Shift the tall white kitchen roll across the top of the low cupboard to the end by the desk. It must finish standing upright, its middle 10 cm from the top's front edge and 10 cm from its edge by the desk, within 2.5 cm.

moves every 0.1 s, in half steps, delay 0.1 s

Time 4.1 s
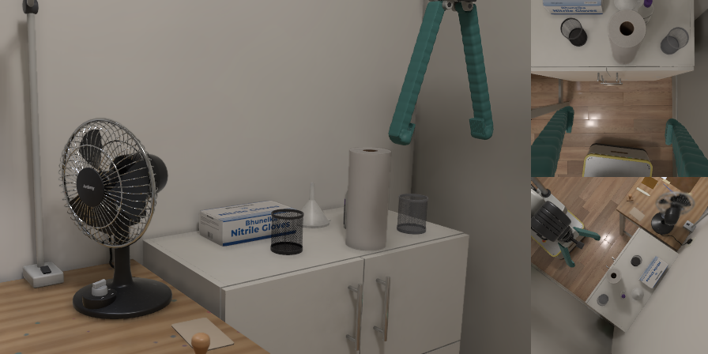C511 R589543576500600500589500546190e657432467

hold
R498500505503500501500
R493500511506498504500
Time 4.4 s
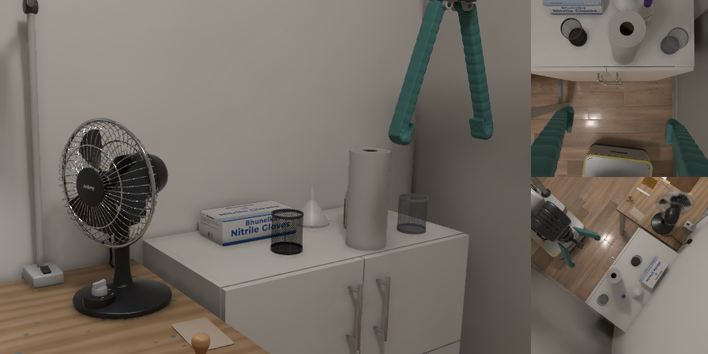C511 R589543576500600501589500546190e657432467

R489502521512498509500
R483502534519496510500
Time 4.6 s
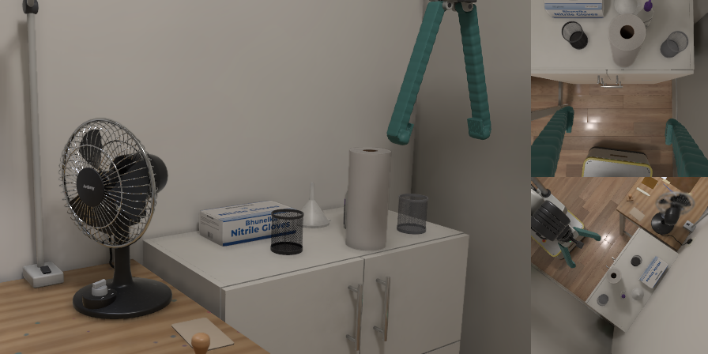C511 R588544580496600506588501547190e658432465

R476502545526496514500
R472504553530494519500
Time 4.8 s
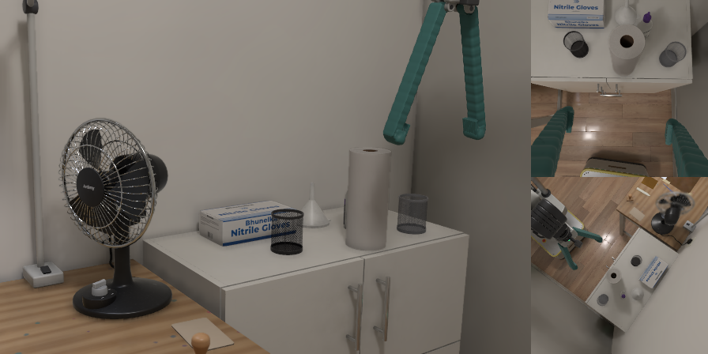C511 R585544585491598515587501549190e660431461

R470504560533494520500
R469504560535494521500
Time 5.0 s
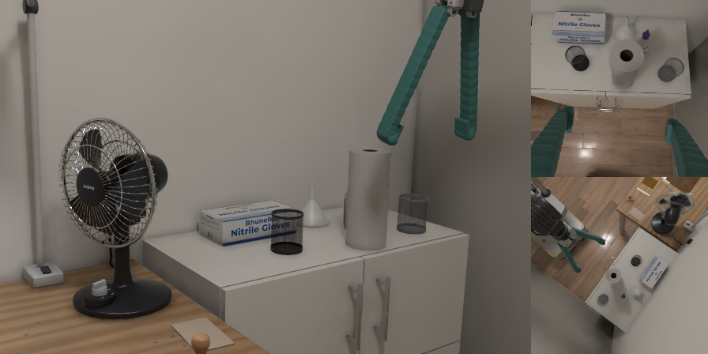C511 R583545590485596523586501551190e664429456

R466504559535494521500
R470500560535494521500
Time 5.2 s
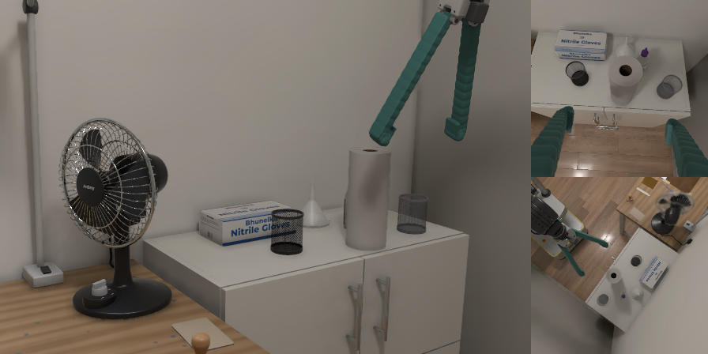C511 R579545596478592533585501553190e667428452

R472504557533494520500
R475502547530494517500
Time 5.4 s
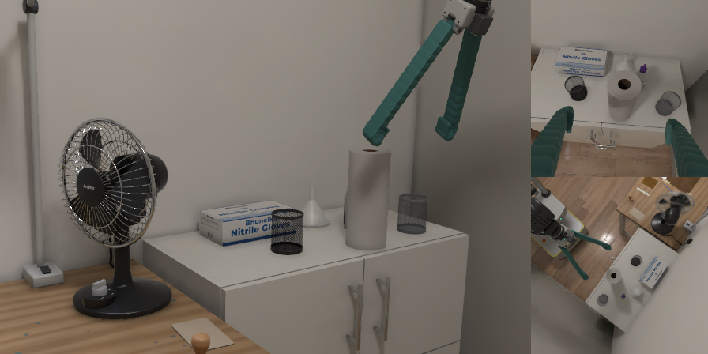C511 R575546603470584545583501555190e669428448

R479502537524496513500
R486500526519498510500
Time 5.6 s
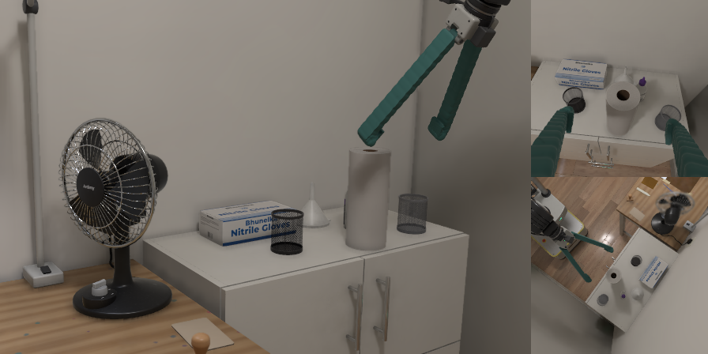C511 R573546606466580549583500556190e670428447

R493500515511500507500
R498500507
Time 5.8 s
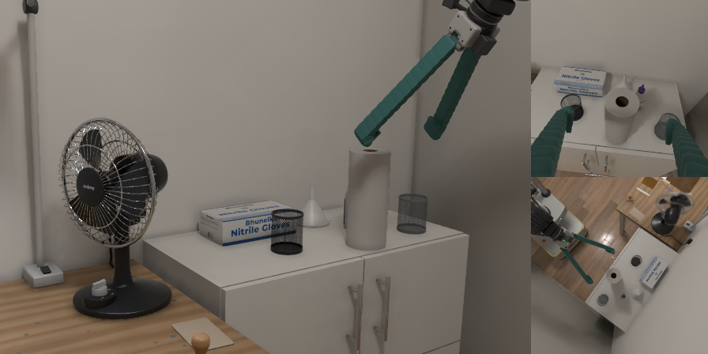C511 R573546608464577552583500556190e671427446

R499500503
hold
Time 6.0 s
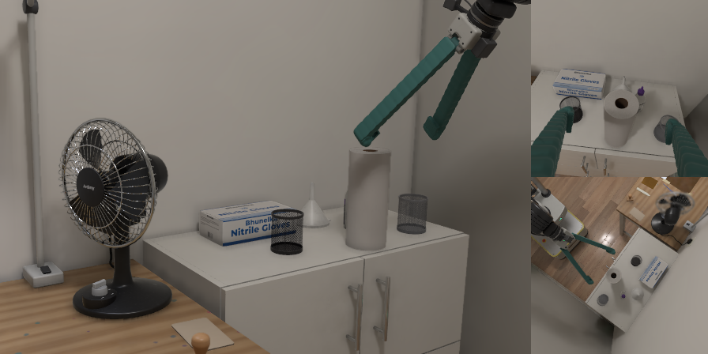C511 R572546608464577553583500556190e671427446

hold
R498508505
R492520513501500502460
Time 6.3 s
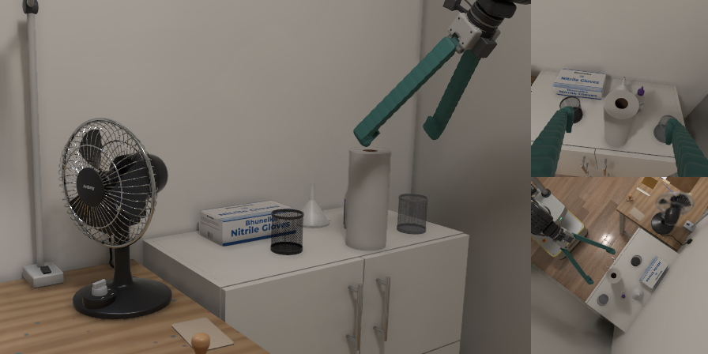C511 R572546608464577553583500556190e671428446

R485536524501500502460
R480546533500500500460
